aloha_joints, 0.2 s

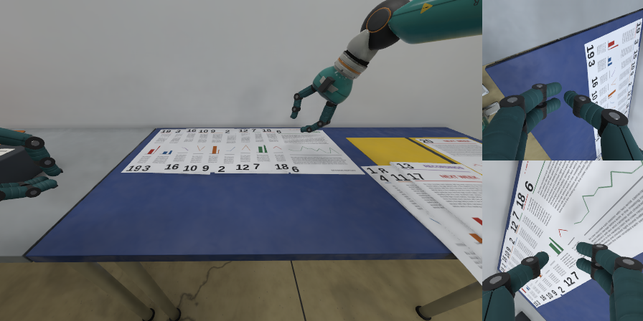R joints 77 50 -67 68 -88 55 -9, 645 -174 869, 31 36 -88, -69 -55 -47, 35, tips 0 -27 146, 12 26 147, -12 25 147. L joints 24 95 -37 131 -125 41 42, 400 327 868, 49 -20 -85, 80 -28 53, 3, tips 0 10 145, 12 -10 147, -12 -10 147. Torso joints 473. Base. Head 0 35. Camera 196 0 1042, 82 0 -57, 0 -100 0
[0.418, 1.654, -0.646, 2.292, -2.175, 0.723, 0.728, 0.02, 0.000, 0.010, 0.145, 0.012, -0.010, 0.147, -0.012, -0.010, 0.147, 1.344, 0.870, -1.175, 1.191, -1.544, 0.953, -0.161, 0.28, 0.000, -0.027, 0.146, 0.012, 0.026, 0.147, -0.012, 0.025, 0.147, 0.473, 0.000, 0.000, 0.000, 0.000, 0.611]

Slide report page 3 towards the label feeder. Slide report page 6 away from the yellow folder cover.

[0.417, 1.654, -0.646, 2.292, -2.175, 0.722, 0.728, 0.02, 0.000, 0.010, 0.145, 0.012, -0.010, 0.147, -0.012, -0.010, 0.147, 1.382, 0.817, -1.169, 1.174, -1.670, 0.971, -0.027, 0.28, 0.000, -0.027, 0.146, 0.012, 0.026, 0.147, -0.012, 0.026, 0.147, 0.473, 0.000, 0.000, 0.000, 0.001, 0.611]
